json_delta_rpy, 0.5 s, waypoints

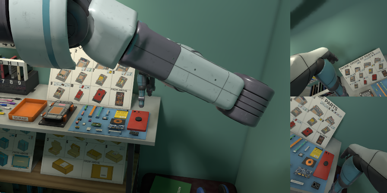R 551 -395 151, -10 -4 -99, 97 -23 -9, 85, tips 21 -14 152, 22 129 153, 9 55 93. L 726 -4 509, 0 0 -100, -100 0 0, 119, tips 22 14 152, 30 -130 154, 6 -130 154. Camera -634 -375 707, 91 -1 -42, 2 -100 7

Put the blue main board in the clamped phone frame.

{"right": {"position": {"x": 2.4, "y": 99.2, "z": -16.6}, "rotation": {"roll": 2.2, "pitch": -5.7, "yaw": 1.0}, "thumb": {"thumb_x": -0.2, "thumb_y": 0.3, "thumb_z": 0.1}, "index": {"index_x": 0.7, "index_y": 0.3, "index_z": 0.0}, "middle": {"middle_x": -0.2, "middle_y": -0.2, "middle_z": -0.7}}, "left": {"position": {"x": -0.2, "y": -0.1, "z": -0.1}}}
